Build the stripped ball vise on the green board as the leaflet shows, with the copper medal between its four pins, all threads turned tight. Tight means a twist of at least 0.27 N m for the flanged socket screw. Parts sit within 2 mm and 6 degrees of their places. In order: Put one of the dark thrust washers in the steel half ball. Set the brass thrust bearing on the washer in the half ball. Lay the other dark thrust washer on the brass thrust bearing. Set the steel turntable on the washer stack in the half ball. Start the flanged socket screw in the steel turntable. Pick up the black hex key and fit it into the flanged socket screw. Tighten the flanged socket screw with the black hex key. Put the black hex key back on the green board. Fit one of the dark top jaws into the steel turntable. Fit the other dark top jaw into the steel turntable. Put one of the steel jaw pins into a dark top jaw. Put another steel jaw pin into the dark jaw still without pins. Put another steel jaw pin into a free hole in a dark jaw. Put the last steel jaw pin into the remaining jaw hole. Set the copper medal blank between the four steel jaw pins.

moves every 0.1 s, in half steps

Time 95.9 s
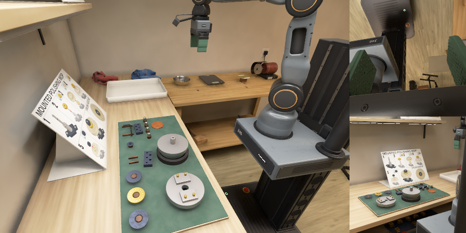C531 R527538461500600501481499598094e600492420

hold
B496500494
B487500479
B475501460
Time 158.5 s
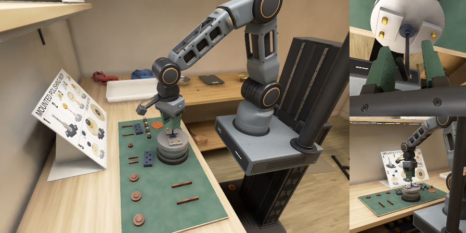C531 R499588388509599508431500572036e562496410

hold
R502500500500498500480
R502498500500498500464
R502498500
hold
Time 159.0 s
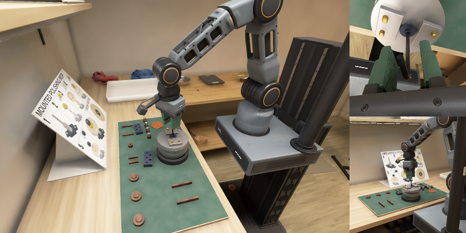C531 R499588388509599508430500572032e562496410

hold
hold
hold
hold
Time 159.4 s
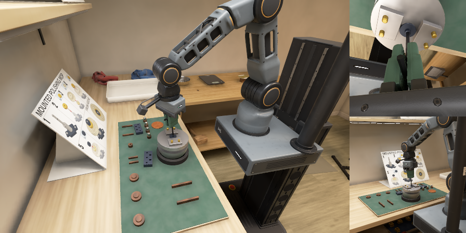C531 R499588388509599508430500572005e562496410

hold
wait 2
R505500505490500510500
R509500508482504519500
R507500507487524514500
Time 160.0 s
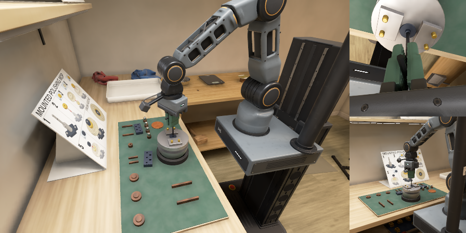C531 R500588389501600501431500573005e566494412

R502500502497548504500
R500500500500574498500
R500500500500592498500
R500500500500600500500
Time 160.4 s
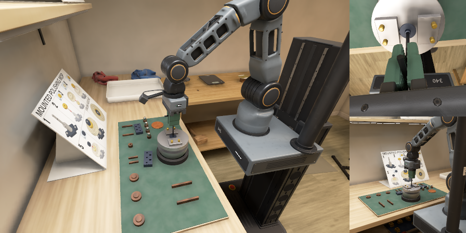C531 R500588389500600499475500597005e567494413

R500500500502602500500
R500500500500600500500
R500500500500602498500
R500500500500604500500
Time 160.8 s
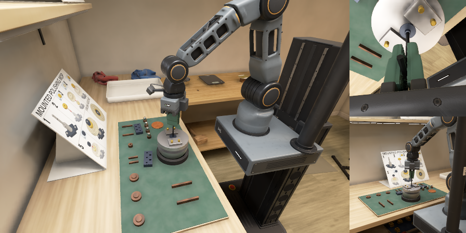C531 R500588389500600500549500587005e567494413

R500500500500602500500
R500500500500602500500
R500500500500602500500
R500500500500602500500
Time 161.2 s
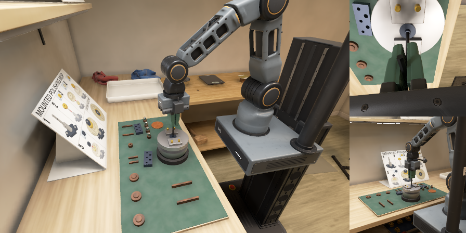C531 R500588389500600500595500530005e567494413

R500500502500602500500
R500500502500602498500
R500500500502598498500
R500500500502584500500
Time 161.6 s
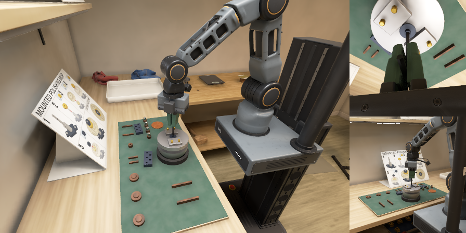C531 R500588389500600500590499457005e567494413

R502500500502560500500
R500498502500520500500
R500496502500488500500
R500492502500484500500
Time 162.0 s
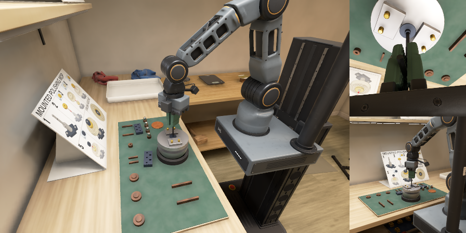C531 R500588389500600499580500440005e567494413

R500490500500490500500
R500494500500474500500
R500498500500450500500
R500500500500424500500
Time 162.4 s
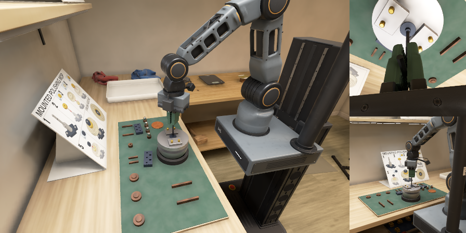C531 R500587389500600500588500453005e568493413

R500500500500404500500
R500500500500394500500
R500500500500392500500
R500500500500392500500
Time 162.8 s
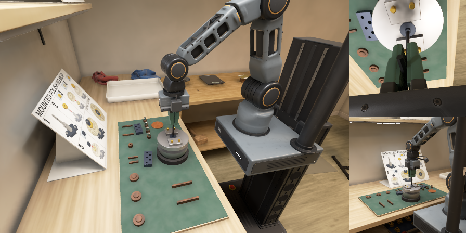C531 R500587389500600500595500531005e568493413

R500500500498394500500
R500500500498392500500
R500500500500394500500
R500500500500392500500
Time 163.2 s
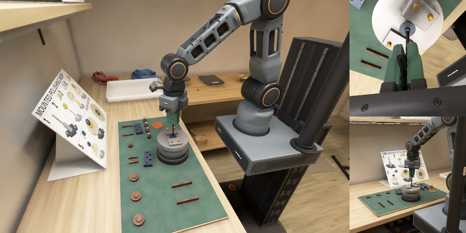C531 R500587389500600500544500590005e568493413

R500500500500392500500
R500500500500392500500
R500500500500394500500
R500500500498394500500
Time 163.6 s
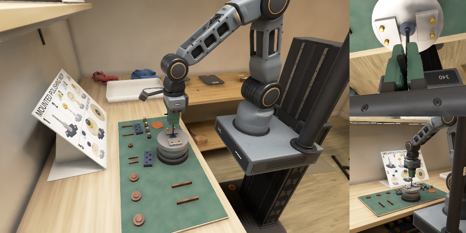C531 R501587389500600500466500594005e568493413

R500500500498392500500
R500500500500392500500
R500500500500394500500
R500500500500392500500
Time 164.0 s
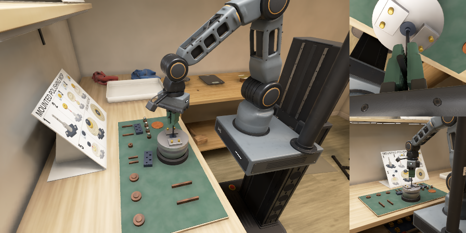C531 R501587389500600500409500542005e568493413

R500500500500392502500
R500500500498394502500
R502498500498394500500
R500498500500392500500
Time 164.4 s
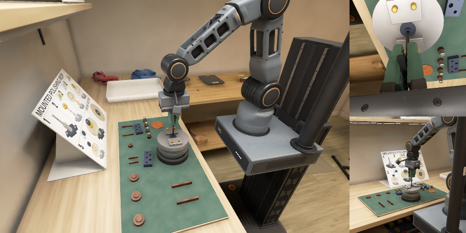C531 R501587389500600499407500463005e568493413

R500500500500394500500
R500500500500394500500
R500500500500394500500
R500500500500412500500
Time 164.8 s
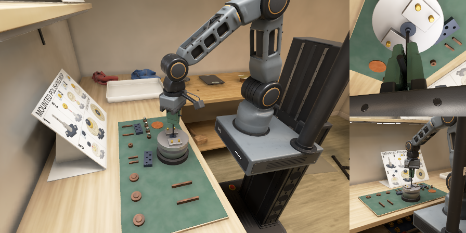C531 R501587389500600500461500408005e568493413

R500500500500436500500
R500500500498466500500
R500500500498488500500
R500500502500498500500
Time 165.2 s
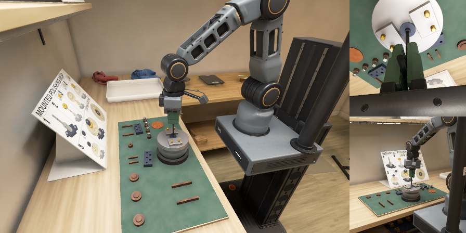C531 R501587389500600500490500400005e568493413

hold
hold
R498502500
hold
R498504500
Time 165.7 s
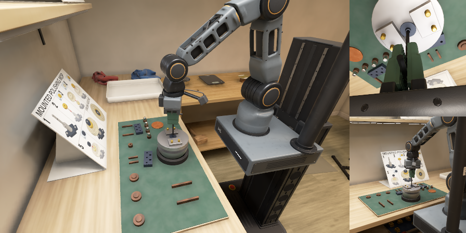C531 R500587389500600500490500400005e568494413

R500506500
hold
R500504502500504502500
R500502502502524502500
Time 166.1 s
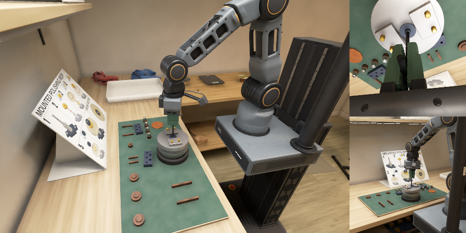C531 R500588389500600500489500401005e567494413

R498500502502550500500
R498500502502580500500
R498500502500600500500
R500500502502608500500
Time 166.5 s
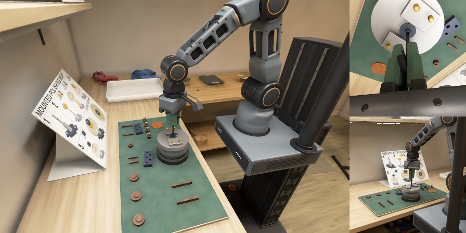C531 R500588389500600500440500420005e567494413

R500500500502610500500
R500500500502610500500
R500500500500610500500
R498500500500610500500
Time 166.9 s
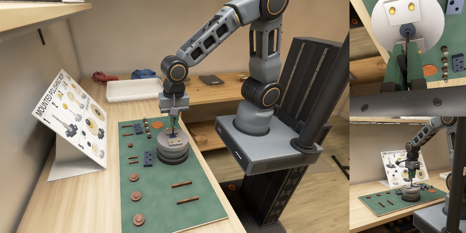C531 R500588389500600500401500489005e567494413

R498500500502610500500
R498500500502610500500
R498500500500610502500
R498500500500610502500
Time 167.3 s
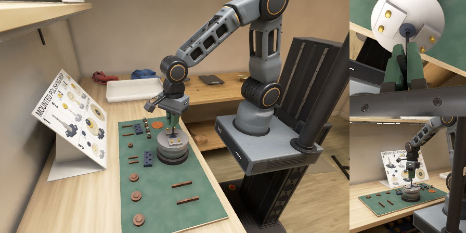C531 R500588389500600500425500566005e567494412

R498500500500610502500
R498500500500608500500
R498500500500608502500
R498500500502610502500
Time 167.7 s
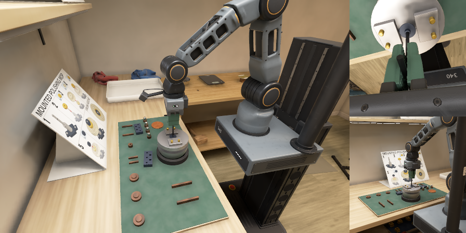C531 R500588389500600500496500600005e567494412

R498500502502610502500
R498500502500610500500
R498500502500610502500
R498500500502610502500
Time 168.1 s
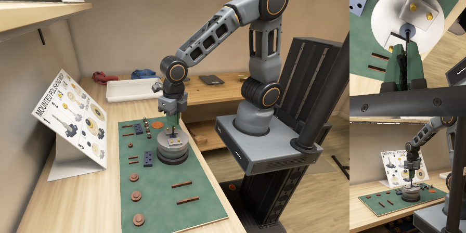C531 R500588389500600500570500571005e567494412

R498500500502610502500
R498500502500612500500
R498500502500610502500
R500500500500610502500
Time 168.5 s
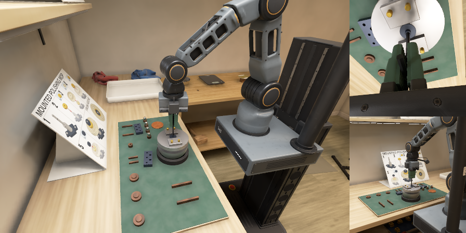C531 R500588389501600500600499497005e567494412

R500500500502606502500
R498500500500590500500
R498500500500566500500
R498498500500524502500
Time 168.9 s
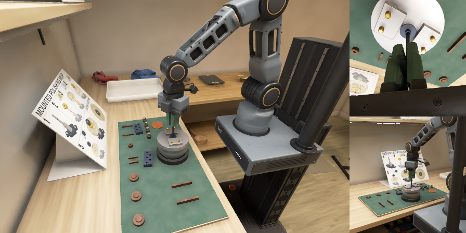C531 R500589389501600500577499437005e567494412

R498496500500488502500
R498492500500482502500
R498490500500488502500
R500494500500474502500
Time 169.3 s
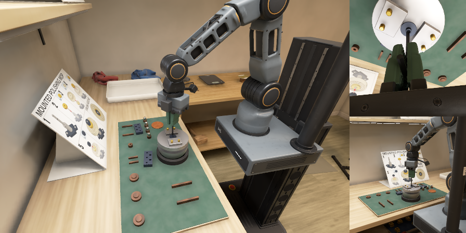C531 R500587389500600500582500442005e568493413

R500498500500450500500
R500500500500424498500
R500500500500404498500
R500500500500394500500
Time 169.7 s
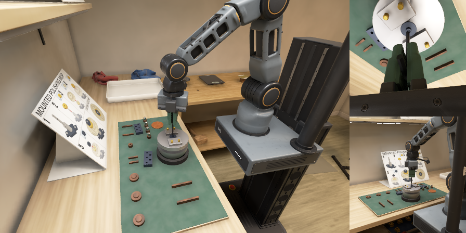C531 R500587389500600500600500491005e568493413

R500500500500392500500
R500500500500392500500
R500500500498394500500
R500500500498394500500
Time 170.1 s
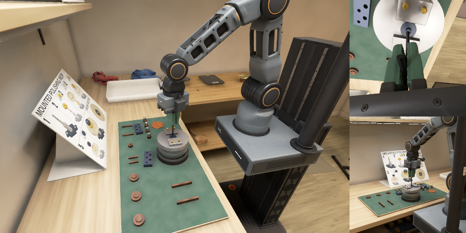C531 R500587389500600500576500565005e568493413

R500500500500392500500
R500500500500394500500
R500500500500394500500
R500500500500394500500
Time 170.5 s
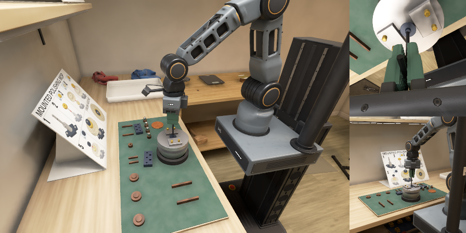C531 R500587389500600500506500600005e568493413

R500500500500392500500
R500500500500392500500
R500500500500392500500
R500500500500392500500
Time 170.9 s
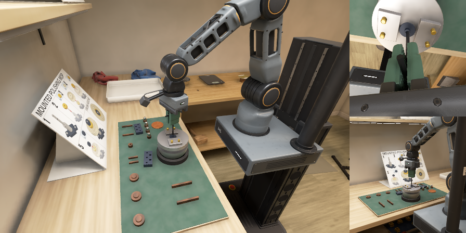C531 R500587389500600500432500573005e568493413

R500500500500394500500
R500500500500394500500
R502500500500392500500
R502500500500392500500
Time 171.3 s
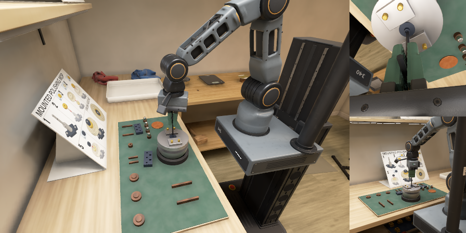C531 R500587389500600500400500503005e568493413

R500498500500392500500
R500498500500394500500
R500500502500394500500
R500500502500392500500
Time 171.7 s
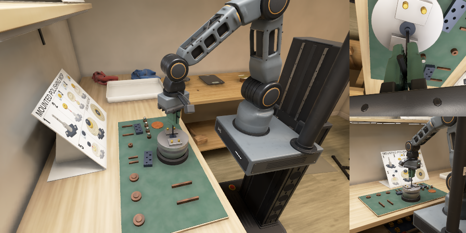C531 R500587389500600500428500430005e568493413

R500500500498396500500
R500500500498414500500
R500500500500436500500
R500500500500464500500
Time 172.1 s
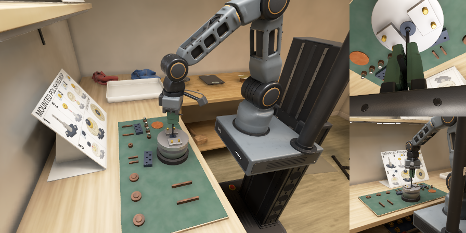C531 R500587389500600500479500402005e568493413

R500500500500486500500
hold
hold
R500502500500502500500
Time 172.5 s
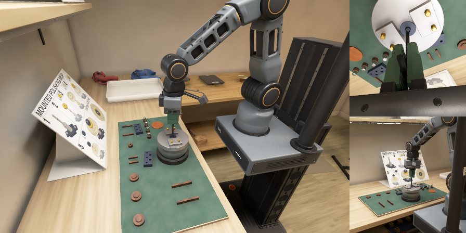C531 R500587389500600500490500400005e568493413

R500504500
R500506500
R500506500
R500506500
R500508500500504498500
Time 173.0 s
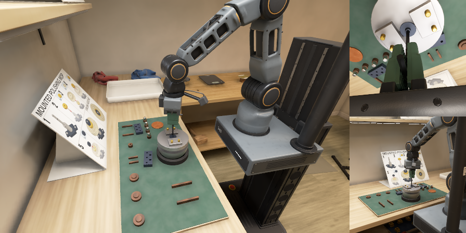C531 R500588389500600500490500401005e568493413

R500508500500526498500
R500506500500552500500
R500506502500580500500
R500506502500600500500
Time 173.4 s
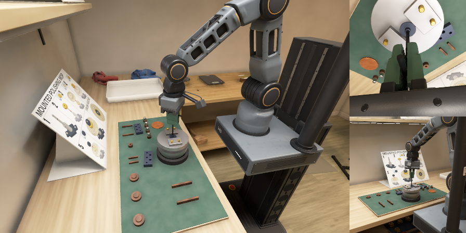C531 R500588389500600500456500410005e567494413

R500506500500608498500
R502508500502612500500
R500508498502612500500
R500508498500612500500
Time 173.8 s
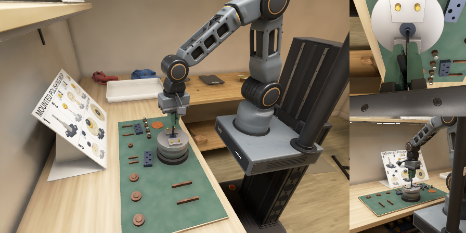C531 R500588389499600500405500470005e568494413

R498508500500612498500
R498508500500612500500
R498508500500612500500
R500506500500612500500
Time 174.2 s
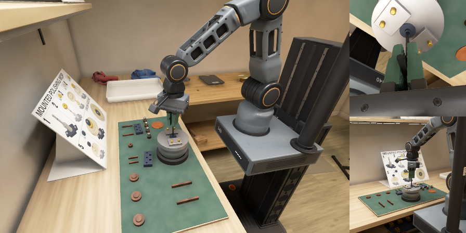C531 R500588389500600500413500549005e567494412

R500506502500610500500
R500506502502610500500
R500506500502612500500
R500506500500612500500
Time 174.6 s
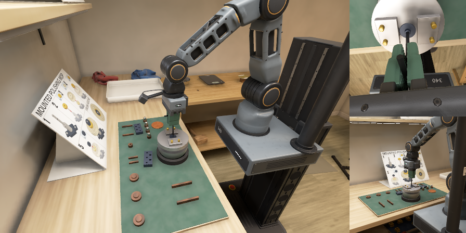C531 R500588389500600500476500597005e567494412

R500506500500610500500
R500506500500610500500
R500506500500612500500
R500506500500612500500
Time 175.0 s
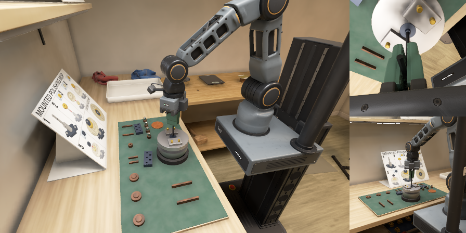C531 R500588389500600500554500584005e567494413

R498506500500612500500
R498506500500610500500
R498506500500612500500
R500506500500612500500
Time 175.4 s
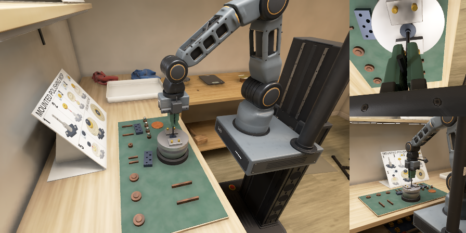C531 R500588389500600500596500528005e567494412

R500506500500612500500
R498506500500610500500
R498506500502590500500
R498506500502566500500
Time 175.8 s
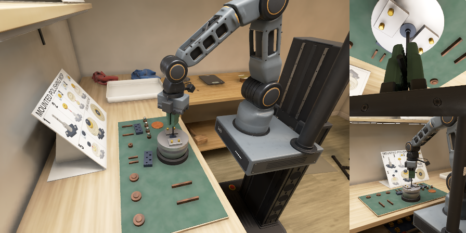C531 R500588389501600500584499445005e567494412

R498504500500524502500
R498502502500492502500
R498498500500486502500
R498494500500490500500
